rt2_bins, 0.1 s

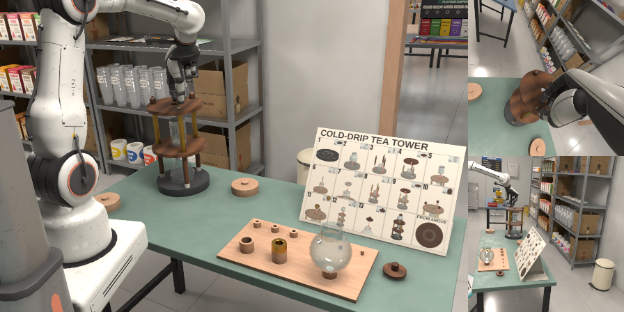R 647 -46 365, -1 -1 -100, 85 53 -1, 10, tips 21 52 176, 34 84 178, 8 82 177, -14 61 79, -31 59 72. Camera -640 -561 731, 89 24 -39, 23 -97 -5

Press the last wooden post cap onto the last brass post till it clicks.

0 129 128 127 128 128 128 255 128 128 128 128 128 128 128 128 128 128 128 128 128 128 128
